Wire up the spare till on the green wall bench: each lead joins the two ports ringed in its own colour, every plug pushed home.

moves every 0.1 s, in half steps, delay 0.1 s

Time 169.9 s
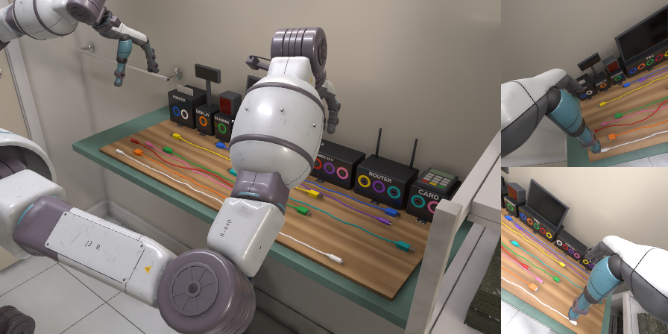C530 R533612477500600501556500583119t521486652i530630654m506630655e484621368 L415612582500600500444500417119t522514652i530370654m506370654e298587604

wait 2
R500502500 L500502500
Re498498499 Le498496499
Re498496499 Le498494499
Re497494498 Le497490498
Re497496498 Le496494500
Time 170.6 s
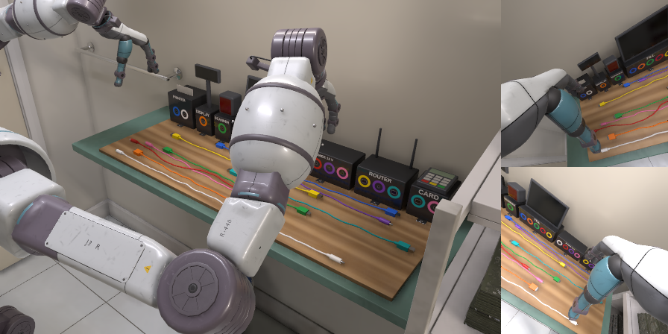C530 R533613477500600501556500583119t521486652i530630654m506630655e484621367 L415612582500600500444500417119t522514652i530370654m506370654e298586604

Re498494496 Le496490500
Re498494496 Le496488500
R500502500e496494495 Le496486500
Re496492495 Le496484500
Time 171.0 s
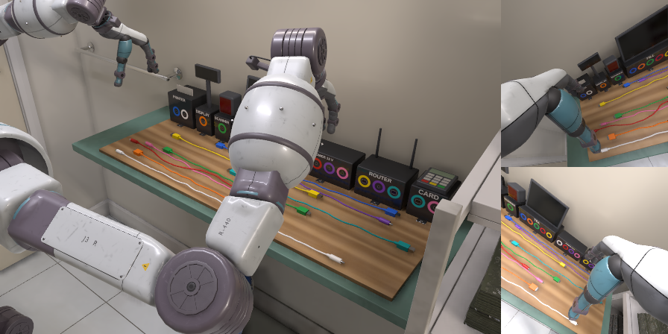C530 R533612477500600501556500583119t521486652i530630654m506630655e483619367 L415612582500600500444500417119t522514652i530370654m506370654e297584604

Re496492495 L500502500e494482499
Re495494497 Le494484499
Re493492496 Le494482499
Re493488496 Le494478499
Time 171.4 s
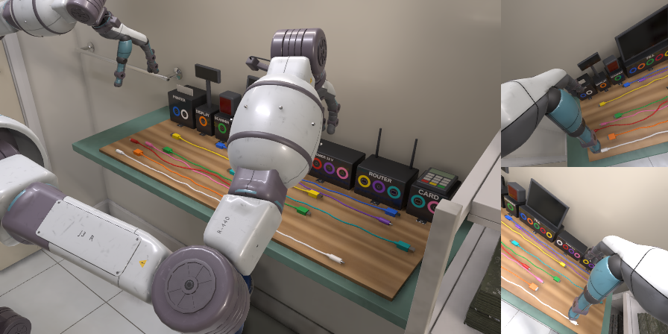C530 R533613477500600501556500583119t521486652i530630654m506630655e482618366 L415612582500600500444500417119t522514652i530370654m506370654e296580604

Re493490496 L500504500e494478499
R500504500e493490496 Le494478499
Re491490495 Le494478499
Re491488495 Le494476499
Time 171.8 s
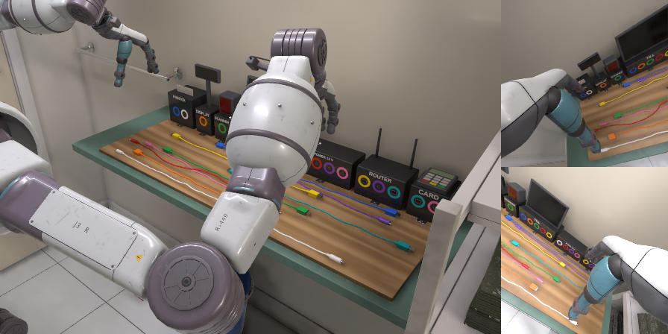C530 R533613477500600501556500583119t521486652i530630654m506630655e481615365 L415612582500600500445500417119t522514652i530370654m506370654e295576603

Re490488496 Le494476499
Re490488496 Le494476499
R500500500e490488496 Le493474496
Re490488496 Le495478497
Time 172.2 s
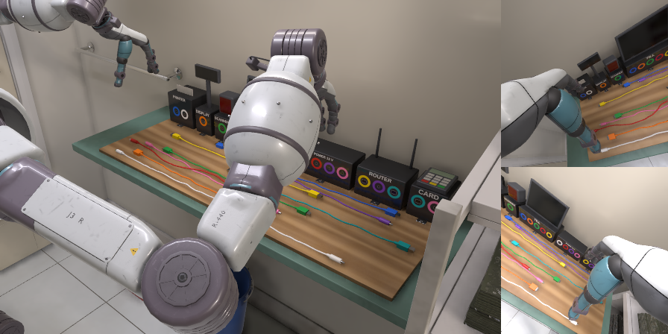C530 R533613477500600501556500583119t521486652i530630654m506630655e479613364 L415612582500600500444500417119t522514652i530370654m506370654e294570603

Re490488496 Le495478497
R500500500e490486496 Le495476497
Re490486496 L498502499e493476496
Re490486496 Le494478494
